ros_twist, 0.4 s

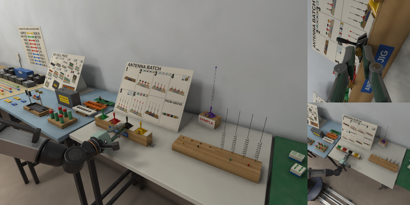R 548 587 62, 1 100 1, 28 1 -96, 12. Base. Camera 1034 119 476, -51 76 -41, 83 55 -2

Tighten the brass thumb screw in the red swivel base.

twist: {linear: {x: 0.000, y: -0.018, z: -0.003}, angular: {x: -0.02, y: -0.04, z: 0.00}}
gripper: {position: 0.024}
cmd_vel: {linear: {x: 0.000, y: 0.000}, angular: {z: 0.000}}
